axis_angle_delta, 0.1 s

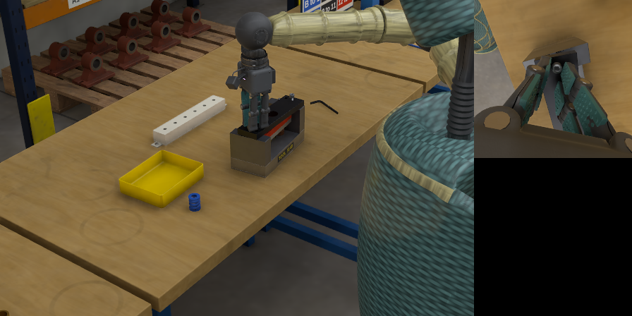R 672 -89 142, 0 0 -100, 97 -25 0, 18. Base. Camera -605 1041 1051, 66 -55 -51, -65 -76 -3

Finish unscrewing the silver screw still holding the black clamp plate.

position: 0.3 -0.1 0.0; rotation: 0.00 0.00 1.00 7.0; gripper: 0.9
